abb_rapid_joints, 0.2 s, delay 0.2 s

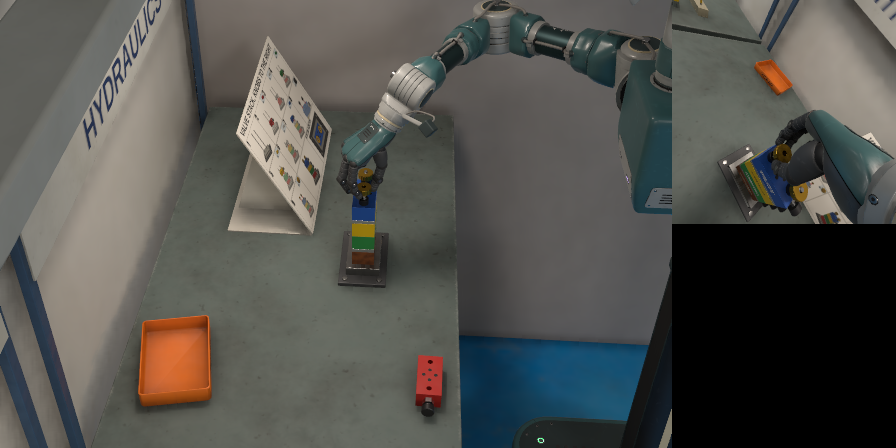R joints 83 43 -85 104 64 -61 36, 583 -49 220, 0 0 -100, 87 50 0, 22, tips 15 28 124, 24 63 125, 6 66 125, -10 41 57, -22 41 51. Torso joints 800. Base. Camera 509 1411 1334, 7 -77 -64, -100 -8 -1
MoveAbsJ [83.0,42.5,-84.8,103.7,63.9,-60.6,36.2], vmax, fine, tool0;
g_MoveTo 21.8;
Set_thumb [14.9,27.6,124.3];
Set_index [24.0,63.4,125.2];
Set_middle [5.7,65.5,124.9];
Set_ring [-10.0,41.2,56.9];
Set_little [-21.6,41.1,51.4];
Set_torso [799.7];
Set_base [0.0,0.0,0.0];

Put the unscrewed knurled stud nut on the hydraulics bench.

MoveAbsJ [86.6,41.3,-82.5,104.6,67.0,-65.4,37.3], vmax, fine, tool0;
g_MoveTo 6.9;
Set_thumb [15.7,42.7,120.3];
Set_index [23.0,55.3,123.2];
Set_middle [5.5,57.7,122.0];
Set_ring [-10.1,43.5,55.6];
Set_little [-21.6,42.1,50.4];
Set_base [0.2,-0.2,0.0];
